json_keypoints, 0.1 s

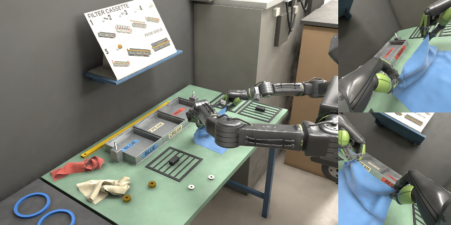R 569 -194 92, 47 23 -85, 86 10 50, 0, tips 15 40 125, 22 49 125, 6 48 125, -10 43 56, -22 42 51. L 614 -1 82, 1 -23 -97, -73 66 -17, 0, tips 15 -46 121, 24 -56 125, 6 -54 124, -10 -43 56, -22 -42 51. Base. Camera -14 1237 915, 48 -74 -48, -85 -52 -5
{"right": {"points": [512.6, -221.1, 194.1, 560.6, -194.6, 86.9, 577.8, -192.7, 96.9], "thumb": [14.6, 39.6, 125.2], "index": [22.1, 48.9, 125.2], "middle": [6.0, 48.0, 125.0], "ring": [-9.9, 42.7, 55.7], "little": [-21.7, 41.8, 51.0]}, "left": {"points": [612.5, 26.4, 198.8, 606.9, 5.2, 80.4, 621.5, -8.0, 83.7], "thumb": [15.2, -46.2, 121.3], "index": [23.6, -55.8, 124.6], "middle": [6.3, -54.4, 124.1], "ring": [-9.9, -42.9, 56.1], "little": [-21.8, -41.6, 51.0]}, "base": [0.0, 0.0, 0.000]}

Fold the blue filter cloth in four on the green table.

{"right": {"points": [506.5, -220.3, 191.3, 554.7, -194.1, 84.1, 571.9, -192.2, 94.2], "thumb": [18.3, 70.9, 110.7], "index": [18.4, 34.2, 118.3], "middle": [4.5, 34.7, 117.2], "ring": [-10.1, 42.1, 56.1], "little": [-21.0, 41.0, 51.8]}, "left": {"points": [604.2, 25.9, 196.3, 603.2, 7.0, 77.4, 616.8, -7.2, 81.3], "thumb": [17.9, -64.5, 112.2], "index": [21.0, -43.5, 119.5], "middle": [4.8, -43.8, 118.3], "ring": [-10.0, -42.6, 56.6], "little": [-21.5, -41.6, 51.0]}}
